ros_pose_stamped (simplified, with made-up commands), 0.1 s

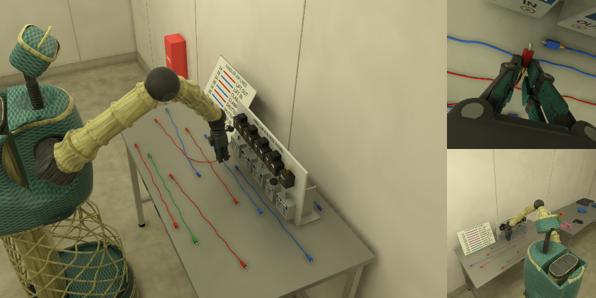R 768 -109 59, 12 -1 -99, 3 -100 1, 13. Base. Camera 180 -1624 1368, 29 73 -61, 93 -37 0
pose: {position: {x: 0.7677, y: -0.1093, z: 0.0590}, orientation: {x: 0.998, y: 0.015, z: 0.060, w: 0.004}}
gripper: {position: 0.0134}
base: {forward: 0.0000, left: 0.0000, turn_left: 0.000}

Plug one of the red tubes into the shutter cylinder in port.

pose: {position: {x: 0.7754, y: -0.1066, z: 0.0557}, orientation: {x: 0.998, y: 0.019, z: 0.063, w: 0.000}}
gripper: {position: 0.0000}
base: {forward: 0.0003, left: 0.0000, turn_left: 0.000}
